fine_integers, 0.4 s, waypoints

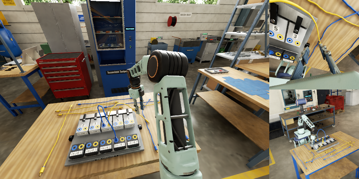R 538 -32 131, -16 -14 -98, 65 -76 0, 44. Base. Head -12 33. Camera 7 117 670, 82 -17 -55, -20 -98 0
53800,-3169,13088,28629,10600,-3128,4376,0,0,0,-2019,5840

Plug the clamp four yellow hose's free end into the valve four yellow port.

54461,-6782,8224,27106,8370,-8323,4377,-11,-27,0,-2019,5840
